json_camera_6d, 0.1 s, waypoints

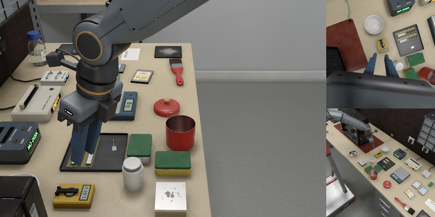R -168 93 702, -26 76 60, 47 -44 76, 30. Camera 639, -1 -83 -56
{"arm": {"position": [-0.168, 0.093, 0.702], "rotation": [-0.843, -0.481, 0.242, 0.471, -0.440, 0.765], "gripper": 0.030}}

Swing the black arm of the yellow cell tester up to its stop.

{"arm": {"position": [-0.180, 0.101, 0.729], "rotation": [-0.889, -0.444, 0.115, 0.347, -0.486, 0.802], "gripper": 0.030}}
